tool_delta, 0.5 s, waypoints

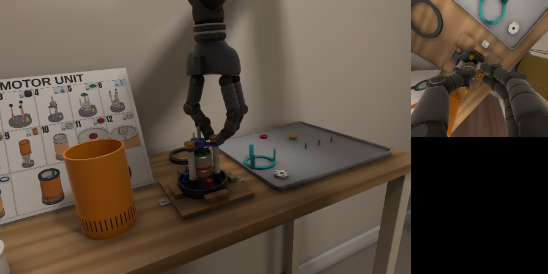R 11 171 529, 1 100 0, 84 -1 -55, 10, tips 0 -19 175, 15 10 177, -15 17 178. Base. Camera 307, -2 32 95, 100 7 0

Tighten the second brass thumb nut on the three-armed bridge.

R497506501500500594490t500526487i500482492m500477489
